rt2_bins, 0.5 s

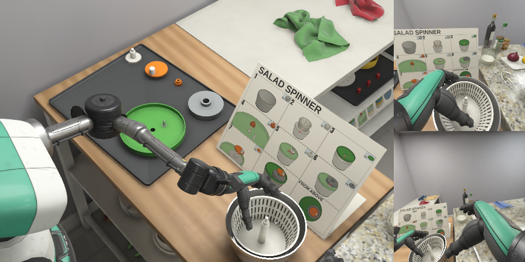R 481 -305 1242, 38 69 -62, 92 -20 34, 96, tips 15 -12 123, 21 106 124, 4 106 125, -13 107 122, -28 104 102. L 573 -69 1035, 28 -52 -81, -90 -45 -3, 96, tips 15 12 123, 21 -106 124, 4 -105 125, -12 -105 122, -28 -102 104. Base. Camera 149 -546 2035, 30 58 -76, 90 -44 1

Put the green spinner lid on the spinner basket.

0 128 128 128 128 128 128 0 128 128 128 128 128 128 128 128 128 128 128 128 128 128 128 120 162 127 126 135 142 63 128 113 129 128 139 129 128 139 128 128 141 128 128 140 134 128 128 128
